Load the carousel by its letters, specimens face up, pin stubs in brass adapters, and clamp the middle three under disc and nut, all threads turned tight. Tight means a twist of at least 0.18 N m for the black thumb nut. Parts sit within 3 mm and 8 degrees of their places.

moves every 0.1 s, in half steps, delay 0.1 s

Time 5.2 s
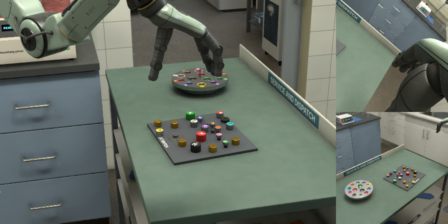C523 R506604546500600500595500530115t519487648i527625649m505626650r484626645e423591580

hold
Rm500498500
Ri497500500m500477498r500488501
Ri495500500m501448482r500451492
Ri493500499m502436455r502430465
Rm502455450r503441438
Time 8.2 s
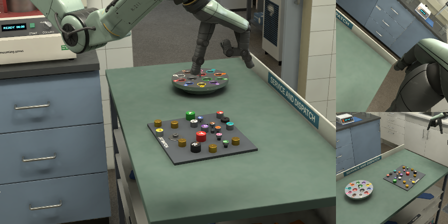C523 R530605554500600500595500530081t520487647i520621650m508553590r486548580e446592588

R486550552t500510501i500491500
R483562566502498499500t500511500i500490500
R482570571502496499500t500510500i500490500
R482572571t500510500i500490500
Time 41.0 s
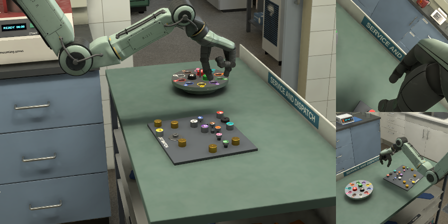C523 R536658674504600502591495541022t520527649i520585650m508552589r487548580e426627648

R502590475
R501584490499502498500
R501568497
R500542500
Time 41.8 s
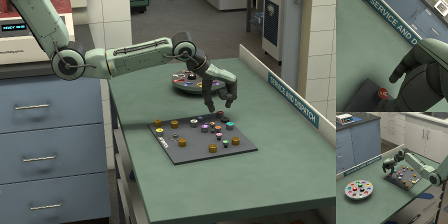C523 R537678670505600502592495540022t520527649i520585650m508552589r487548580e423629646

R501510502t499504500i500496500
R503520501t500503499i500497499
R501522502t500507499i501493499m500500498r500500498
R501516502t500502500i500498500m499500500r500500501
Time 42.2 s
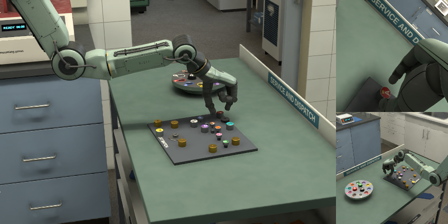C523 R537681670505600502592495540016t520531648i520581649m508552589r487548579e423629646

R500512500t500501500i500499500r500500501
R500508500t500506499i500494499m500500498r500500498
Rt500499500i499500500m500501501r500501500
Rt500503499i500496499m500501500r500500499
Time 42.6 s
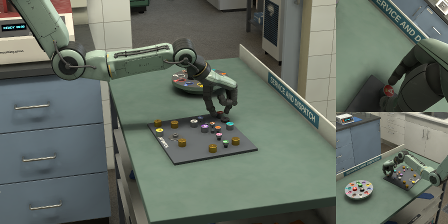C523 R537683670505600502592495540010t520535648i521577649m508552588r487549578e423629646

Rt500497501i500503501m500500502r500500502
Rm500500501
Rt500498501i500502501r500500501
Rt500503500i500496500
Rt500505500i500495500
Rt500505500i500495500
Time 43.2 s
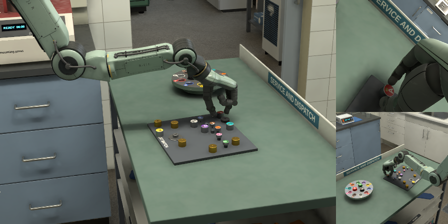C523 R537683670505600502592495540010t520535649i521577650m508552589r487549580e423629646

Rt500504500i501495500
Rt500503499i501495499r500500499
Rt500508497i501491497m500500497r500500497
Rt501512496i502488495m500500496r500500496
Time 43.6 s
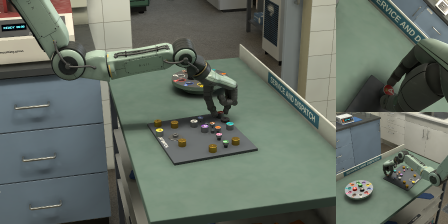C523 R537683670505600502592495540009t520536649i521575651m508552589r487549579e423629646

R500498500i501489496
R500480500t501513497i502489497m500500496r500500497
R498458504m500500496r500500497
R490440521m500500496r500500497
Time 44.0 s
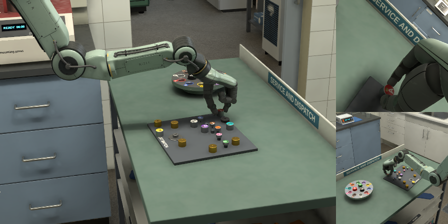C523 R537678671505600502592494540007t520537648i521575650m508553583r487549574e423629647

R480432542500498500500i501488497m500500496r500501497
R471444565501486502500m500500496r500501497
R464464581499472503500
R462478587498466501500m500500497r500501497
